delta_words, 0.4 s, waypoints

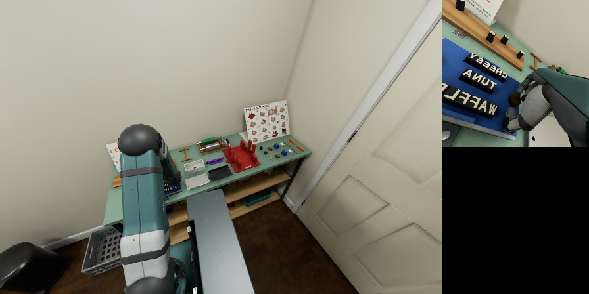R -272 781 544, -3 100 0, -15 0 99, 22, tips 16 20 107, 17 72 108, 6 43 75. Base. Head -105 41. Camera 797, 0 66 75, 100 0 0

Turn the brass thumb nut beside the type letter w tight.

R right 1 away 1 tipaway 3 ccw 14 tipright 10 close 1t500501500i500500500m500500499
